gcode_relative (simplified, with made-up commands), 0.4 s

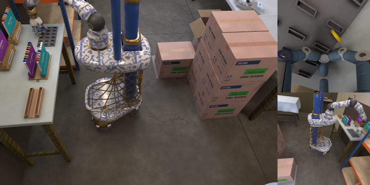R 535 -306 769, -1 0 -100, 100 1 -1, 18, tips 0 -15 131, 14 11 133, -16 10 131. Base. Camera -21 1178 1915, -12 -58 -80, -99 12 6

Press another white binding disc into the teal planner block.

G91 G1 X0.3 Y-0.2 Z9.3 A0.0 B0.0 C0.0 S2.5
M100 (index) -1.4 -0.7 -0.3
M100 (middle) 1.2 -0.5 -0.6
